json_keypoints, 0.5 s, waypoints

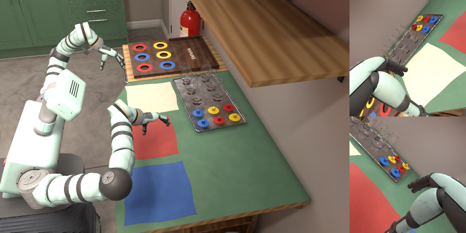R 585 5 117, 20 14 -97, 95 21 23, 81, tips 13 -10 103, 18 89 104, 3 90 105. L 427 364 200, 0 0 -100, -100 0 0, 81, tips 13 10 103, 18 -89 104, 3 -90 105. Base. Camera 521 -886 943, 12 75 -65, 99 -16 0
{"right": {"points": [560.5, -11.1, 233.1, 536.7, -5.3, 105.4, 632.3, 16.1, 128.1], "thumb": [12.7, -10.4, 103.3], "index": [17.8, 89.0, 104.3], "middle": [3.4, 89.7, 105.3]}, "left": {"points": [427.2, 363.9, 320.1, 376.7, 363.6, 200.2, 477.3, 363.7, 200.0], "thumb": [12.7, 10.4, 103.3], "index": [17.8, -89.1, 104.2], "middle": [3.5, -89.6, 105.2]}, "base": [0.0, 0.0, 0.000]}

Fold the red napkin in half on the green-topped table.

{"right": {"points": [550.2, -19.0, 209.9, 499.1, -19.4, 90.2, 599.7, -19.5, 89.6], "thumb": [12.6, -10.3, 103.3], "middle": [3.4, 89.6, 105.3]}, "left": {"points": [427.7, 363.9, 320.2, 377.2, 363.7, 200.3, 477.8, 363.8, 200.1]}}
